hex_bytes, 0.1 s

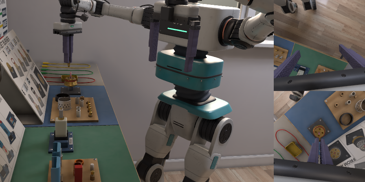R -284 325 1337, 0 100 -1, -54 0 -84, 6. L 112 199 882, 0 100 0, 68 0 -73, 128. Base. Camera 1323, 2 32 95, 100 -8 0

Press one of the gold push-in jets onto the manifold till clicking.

7FA7FB8A5800800800FFF800800800800800800000800800800
